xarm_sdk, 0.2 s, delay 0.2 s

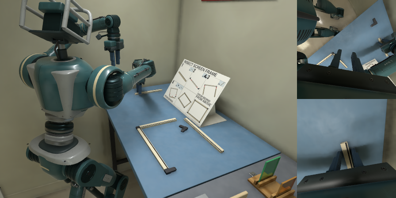R 591 -53 871, 0 -1 -100, 65 76 -1, 31. L 297 -74 1158, -1 -1 -100, 100 -1 -1, 31. Base. Camera -534 -685 1436, 81 40 -44, 45 -89 1
right.set_servo_cartesian([591.4, -52.7, 870.7, -179.6, 0.2, 139.5])
right.set_gripper_position(243)
left.set_servo_cartesian([297.1, -74.5, 1158.3, -179.6, 0.8, 89.4])
left.set_gripper_position(242)
base.move(0.0, 0.0, 0.0)

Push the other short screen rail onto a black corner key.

right.set_servo_cartesian([591.6, -52.7, 860.1, -179.6, 0.3, 139.5])
left.set_servo_cartesian([297.3, -74.3, 1158.1, -179.5, 0.8, 89.4])
base.move(-0.1, 0.1, 0.0)
